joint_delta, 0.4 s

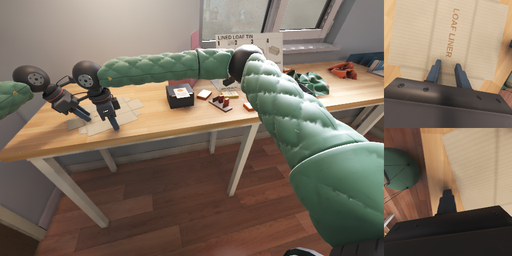R joints 96 14 -93 100 -85 92 -17, 680 150 21, 0 -7 -100, 97 23 -2, 0. L joints 66 55 -56 104 -89 84 -27, 794 282 16, 14 -41 -90, -95 -32 0, 35. Torso joints 493. Base. Camera 144 -19 412, 74 -20 -64, -26 -97 0

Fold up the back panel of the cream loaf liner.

R494501495491493497475501 L498499497498498501499500 B500500500
